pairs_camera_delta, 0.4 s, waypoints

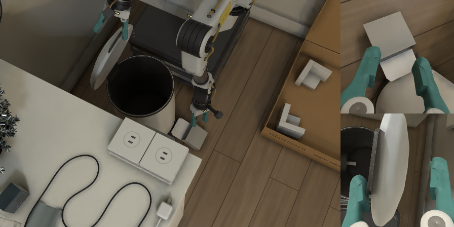R -178 -245 1101, -33 72 61, -94 -22 -25, 72. L 116 29 1457, -3 69 72, -86 36 -37, 38. Camera 1546, -2 -35 -93

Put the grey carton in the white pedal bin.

R: position x=+0 y=+0 z=+0 | L: position x=-25 y=-7 z=+89 rotation rx=+9.3 ry=-15.3 rz=-21.1
